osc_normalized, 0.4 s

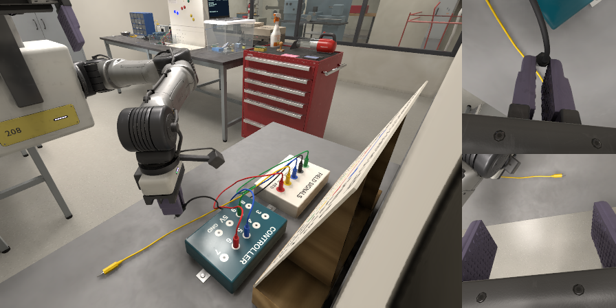R 521 -11 430, 42 0 -91, 0 -100 0, 94. L 646 80 132, 6 6 -100, 66 -76 0, 10. Camera 961 -95 481, -56 62 -55, 75 67 0

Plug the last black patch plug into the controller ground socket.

[0.000, 0.000, 0.000, 0.000, 0.000, 0.000, -1.00, 0.175, 0.208, -0.066, 0.383, -0.566, -0.324, 1.00]
